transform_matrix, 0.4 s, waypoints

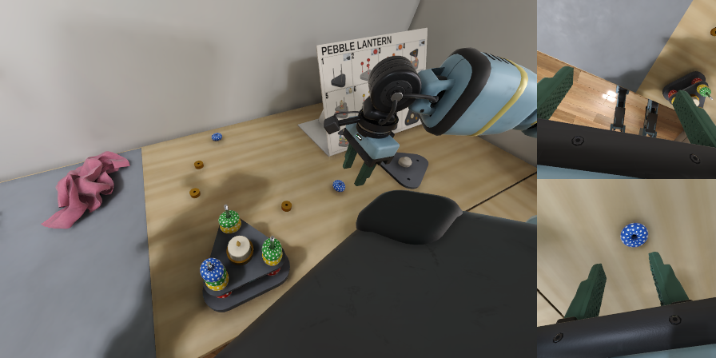R 349 -421 73, -1 0 -100, 91 -42 -1, 48. L 515 185 388, 0 0 -100, 0 -100 0, 110. Base. Head -38 48. Camera 205 -48 431, 53 -41 -75, -61 -79 0
right matrix: 0.415 0.910 -0.006 0.349 0.910 -0.415 0.000 -0.421 -0.003 -0.006 -1.000 0.073; gripper: 0.048
left matrix: 1.000 0.001 0.002 0.515 0.001 -1.000 -0.002 0.185 0.002 0.002 -1.000 0.388; gripper: 0.110
base: 0.000 0.000 0.000
head: -0.661 0.841

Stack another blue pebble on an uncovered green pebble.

right matrix: 0.424 0.906 -0.009 0.349 0.906 -0.424 -0.004 -0.424 -0.007 -0.007 -1.000 0.070
left matrix: 1.000 0.001 0.001 0.515 0.001 -1.000 -0.001 0.185 0.001 0.001 -1.000 0.388
